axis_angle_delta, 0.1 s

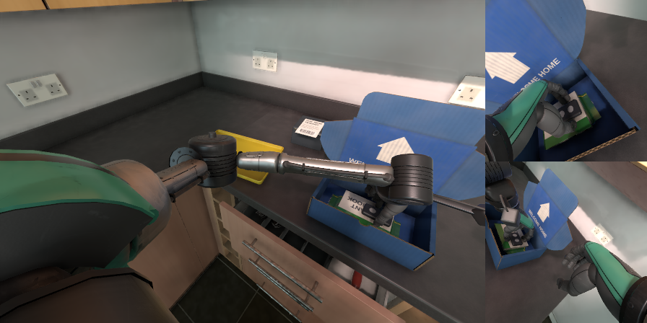R 505 -231 177, 20 16 -97, 78 57 25, 30, tips 15 25 124, 21 69 125, 4 70 126, -13 70 121, -28 72 110. L 514 -23 41, 0 1 -100, -100 0 0, 44, tips 15 -17 124, 24 -76 125, 6 -76 125, -10 -42 57, -22 -41 52. Base. Head 38 37. Camera 98 54 457, 58 50 -65, 62 -78 -4

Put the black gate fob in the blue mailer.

right position: 0.0 0.0 0.0; thumb: 0.0 0.0 0.0; index: 0.0 0.0 -0.1; middle: 0.0 0.0 0.0; ring: 0.0 0.0 0.0
left position: 0.0 0.0 -0.1; rotation: 0.40 0.91 0.01 0.1; gripper: 5.1; thumb: 0.1 0.3 0.0; index: 0.0 -0.5 0.0; middle: 0.0 -0.3 0.0; ring: 0.0 0.1 0.4; little: 0.1 0.3 0.4
base: 0.0 0.0 0.0
